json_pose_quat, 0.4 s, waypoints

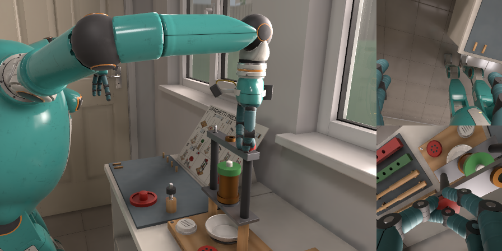R 369 -631 303, -2 0 -100, 63 78 -2, 0, tips 0 -9 144, 12 12 146, -12 -11 133. L 355 235 288, 0 -1 -100, 0 -100 1, 126, tips 0 75 145, 12 -74 147, -12 -74 147. Base. Camera -100 -1084 521, 55 79 -27, 82 -57 1
{"right": {"position": [0.369, -0.631, 0.303], "rotation": [0.010, -0.334, -0.942, 0.005], "gripper": 0.000, "thumb": [0.000, -0.009, 0.144], "index": [0.012, 0.012, 0.146], "middle": [-0.012, -0.011, 0.133]}, "left": {"position": [0.355, 0.235, 0.288], "rotation": [0.003, 1.000, 0.001, 0.001], "gripper": 0.126, "thumb": [0.000, 0.075, 0.145], "index": [0.012, -0.074, 0.147], "middle": [-0.012, -0.074, 0.147]}, "base": [0.000, 0.000, 0.000]}

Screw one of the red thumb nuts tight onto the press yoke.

{"right": {"position": [0.379, -0.630, 0.302], "rotation": [0.002, -0.277, -0.961, 0.000], "gripper": 0.034, "thumb": [0.000, -0.027, 0.145], "index": [0.012, 0.028, 0.146], "middle": [-0.012, 0.023, 0.146]}, "left": {"position": [0.358, 0.234, 0.287], "rotation": [0.002, 1.000, 0.001, 0.000]}}
